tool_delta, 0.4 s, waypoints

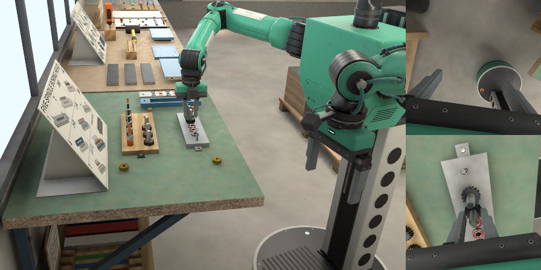R -24 618 1377, 1 100 0, 98 -1 19, 27. L 259 417 648, 0 100 0, -42 0 91, 110. Base. Camera 675, 2 46 89, 100 -4 0

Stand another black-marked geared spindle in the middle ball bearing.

R500501496500500500499 L500500500 B500500500
